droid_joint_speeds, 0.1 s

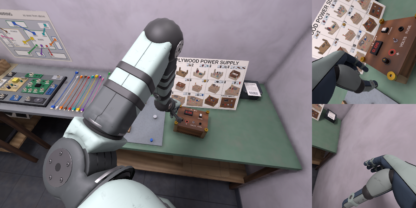R joints 166 -1 -85 100 -79 -37 -11, 330 -455 550, 0 0 -100, 100 0 0, 81, tips 13 -10 103, 18 89 104, 3 90 105, -11 90 102. L joints 121 6 -11 115 -8 31 -4, 488 281 129, -1 1 -100, -99 -12 1, 16, tips 13 -18 106, 13 -56 105, 5 -37 62, -8 -34 55. Torso joints 837. Base. Head 43 52. Camera 108 49 764, 45 42 -79, 69 -73 0

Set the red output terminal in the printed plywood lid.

[0.00, 0.01, 0.00, -0.01, 0.00, 0.00, 0.00, 0.00, 0.000, 0.000, 0.000, 0.000, 0.000, 0.000, 0.000, 0.000, 0.000, 0.000, 0.000, 0.000, 0.05, 0.60, -0.62, 0.40, -0.86, 0.28, -1.12, 0.85, -0.004, -0.011, 0.002, 0.000, 0.000, 0.000, 0.000, 0.000, 0.000, 0.000, 0.000, 0.000, 0.000, 0.000, 0.000, 0.00, 0.00, 0.00]
